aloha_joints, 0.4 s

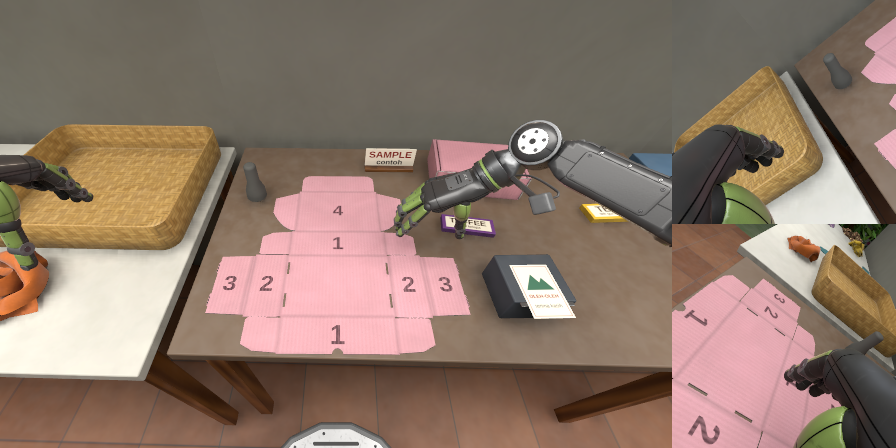R joints 74 53 -77 91 115 -66 -59, 474 -183 145, -1 8 -100, 3 100 8, 96, tips 15 -12 123, 21 106 124, 4 106 125, -13 107 122, -28 104 102. L joints 1 76 31 129 78 -93 31, 366 380 288, 0 0 -100, -100 0 0, 96, tips 15 12 123, 21 -106 124, 4 -106 125, -13 -107 122, -28 -104 102. Torso joints 427. Base. Head 0 49. Camera 100 1 594, 66 0 -75, 0 -100 0
[0.021, 1.323, 0.540, 2.256, 1.354, -1.621, 0.543, 1.00, 0.015, 0.012, 0.123, 0.021, -0.106, 0.124, 0.004, -0.106, 0.125, -0.013, -0.107, 0.122, -0.028, -0.104, 0.102, 1.293, 0.928, -1.343, 1.585, 2.015, -1.160, -1.025, 1.00, 0.015, -0.012, 0.123, 0.021, 0.106, 0.124, 0.004, 0.106, 0.125, -0.013, 0.107, 0.122, -0.028, 0.104, 0.102, 0.427, 0.000, 0.000, 0.000, 0.002, 0.850]

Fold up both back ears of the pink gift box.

[0.021, 1.323, 0.540, 2.256, 1.354, -1.621, 0.543, 1.00, 0.015, 0.012, 0.123, 0.021, -0.106, 0.124, 0.004, -0.106, 0.125, -0.013, -0.107, 0.122, -0.028, -0.104, 0.102, 1.288, 0.915, -1.342, 1.555, 2.021, -1.184, -1.071, 1.00, 0.015, -0.012, 0.123, 0.021, 0.106, 0.124, 0.004, 0.106, 0.125, -0.013, 0.107, 0.122, -0.028, 0.104, 0.102, 0.427, 0.000, 0.000, 0.000, 0.002, 0.850]
